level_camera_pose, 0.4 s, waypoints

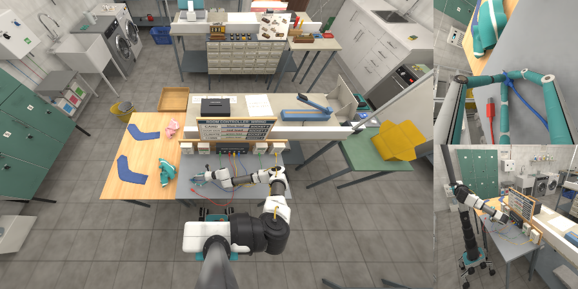R -199 1156 331, -84 54 1, 54 84 0, 7, tips 0 -6 196, 11 4 198, -12 3 198. Base. Head 0 60. Camera 2019, 0 87 49, 100 0 0
R450789333416554501554584500007t500500500i500500500m500500500 B500500500 E500500

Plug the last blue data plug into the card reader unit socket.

R451783333416554506554584496020t500513495i469488485m530487486
